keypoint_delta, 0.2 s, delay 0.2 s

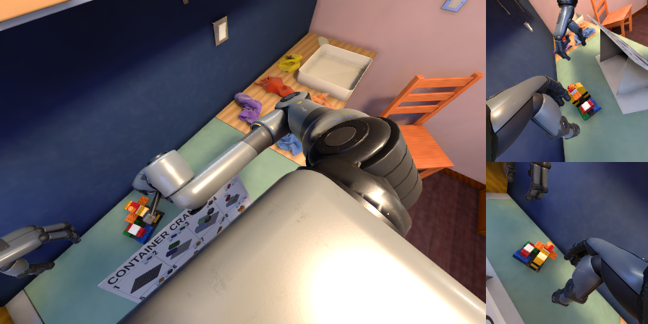R -252 502 185, -1 100 0, -93 -1 37, 70, tips 17 3 124, 27 90 125, 6 90 125, -13 40 66. L -455 488 30, 3 100 0, -44 1 -90, 50, tips 17 -13 124, 27 -80 124, 6 -80 125, -13 -40 67. Base. Camera 737, 0 86 51, 100 0 0

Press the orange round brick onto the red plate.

done
